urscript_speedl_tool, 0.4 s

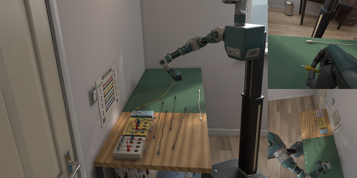R 327 766 2215, 22 94 26, 76 0 -65, 0, tips 18 35 106, 19 56 108, 6 44 65, -10 42 57, -21 41 52. Base. Camera 851, -3 34 94, 100 8 0

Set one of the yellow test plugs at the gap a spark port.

speedl(in_tool([0.011, -0.001, -0.034, 0.00, 0.00, 0.00]), a=5)
rq_move(255)
set_thumb([0.000, 0.000, 0.000])
set_index([0.000, 0.000, 0.000])
set_middle([0.000, 0.000, 0.000])
set_ring([0.000, 0.000, 0.000])
set_little([0.000, 0.000, 0.000])
set_base([0.000, 0.000, 0.000])
